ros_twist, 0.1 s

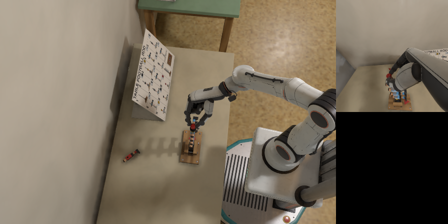R 466 -21 391, 10 69 -72, 99 -13 1, 5, tips 22 47 176, 22 83 178, 9 63 89, -14 60 80, -31 59 73. Base. Camera 404 454 1759, 12 -34 -93, -97 -25 -4

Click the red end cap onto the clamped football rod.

twist: {linear: {x: 0.003, y: 0.000, z: -0.014}, angular: {x: 0.00, y: 0.00, z: 0.00}}
gripper: {position: 0.000}
thumb: {thumb_x: 0.000, thumb_y: 0.000, thumb_z: 0.000}
index: {index_x: 0.000, index_y: 0.000, index_z: 0.000}
middle: {middle_x: 0.000, middle_y: 0.000, middle_z: 0.000}
ring: {ring_x: 0.000, ring_y: 0.000, ring_z: 0.000}
little: {little_x: 0.000, little_y: 0.000, little_z: 0.000}
cmd_vel: {linear: {x: 0.000, y: 0.000}, angular: {z: 0.00}}
